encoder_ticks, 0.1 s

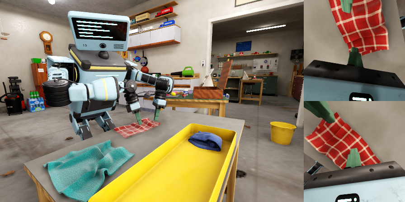R joints 108 24 -85 104 70 -79 25, 499 -14 42, 14 22 -97, 82 -57 -2, 0. L joints 104 28 -75 92 83 -90 -63, 525 93 43, -11 -17 -98, -82 57 -1, 0. Torso joints 296. Base. Camera 1068 -535 302, -66 73 -18, 74 67 -2
3281,2317,1086,3237,2847,1155,2335,0,3234,2367,1199,3099,2992,1019,1330,0,296,0,0,2048

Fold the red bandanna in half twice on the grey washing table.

3282,2309,1086,3193,2868,1174,2219,0,3221,2387,1207,3116,2986,1029,1397,0,295,0,0,2048
